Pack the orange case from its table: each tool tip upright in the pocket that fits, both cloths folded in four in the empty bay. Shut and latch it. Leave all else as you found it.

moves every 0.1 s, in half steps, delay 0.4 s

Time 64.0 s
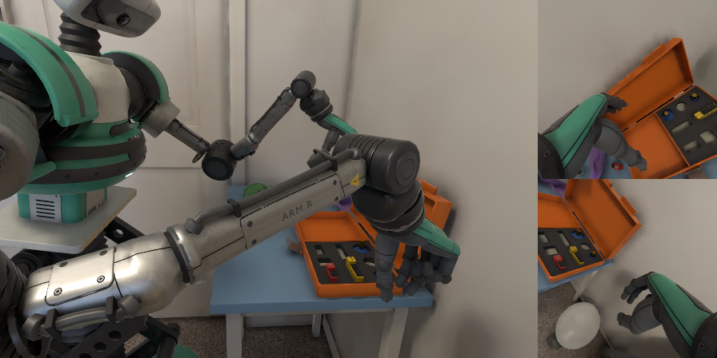C518 R549561335500600500586500550024t515527624i524566625m507566625r490541566l478539560e456528281 L548546428500600501400500492096t515512623i521394624m504394625r487393622l472396602e468551461

hold
hold
hold
hold
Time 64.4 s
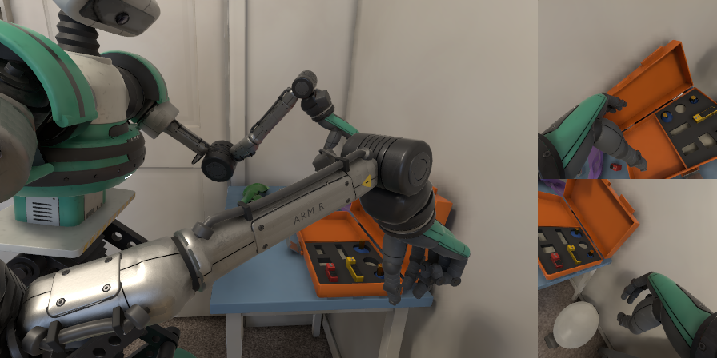C518 R550561334500600500586500551024t515527624i524566625m507566625r490541566l478539560e459528278 L549545428500600501400500491096t515512623i521394624m504394625r487393622l472396602e468551458

hold
hold
Li501500500r500507501l500501500
Li502500500m501500500r500533498l502518507
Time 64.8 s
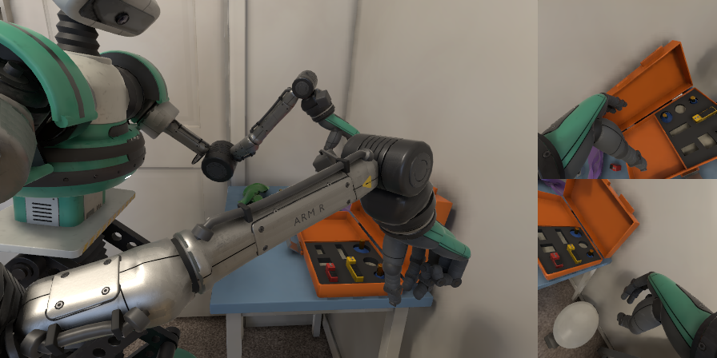C518 R550561334500600500586500551024t515527624i524566625m507566625r490541566l478539560e459528278 L549545427500600501400500491096t515512623i521394624m504394625r487393622l472396602e468551458

Lm502500500r502561474l505549500
Li502500500r502555453l507563475
Lr504531452l505544455
Lr502506471l503516461
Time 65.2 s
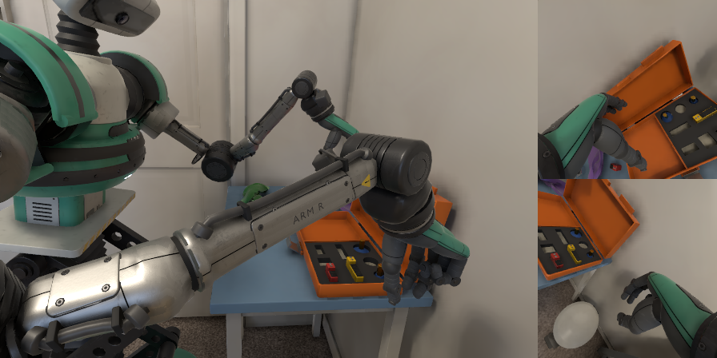C518 R550561334500600500586500551024t515527624i524566625m507566625r490541566l478539560e459528278 L549545428500600501400500491096t515512623i522395624m504394625r487398622l472397603e468551458

Lr500501488l501501482
Lr500500494l501500493
L499502506500502500500t500495501i500508501m500505500l501500495
L498508516500504500500t500490501i500514501m500511500e493500529
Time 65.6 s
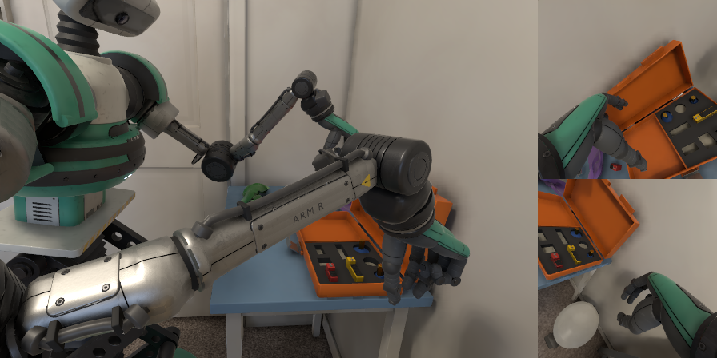C518 R550561334500600500586500551024t515527624i524566625m507566625r490541566l478539560e459528278 L549545428500600501400500491096t515512623i524395624m506394625r490460575l478462573e468551458

L495518533500508500500t500489501i500514500m500512500e485504550
L492530555500514500500t500487500i500511500m500512500e471514553
L489538570498518500500t500488500i500512500m500512500e459522553
L488542578498520500500t500487500i500513500m500512500e453522551
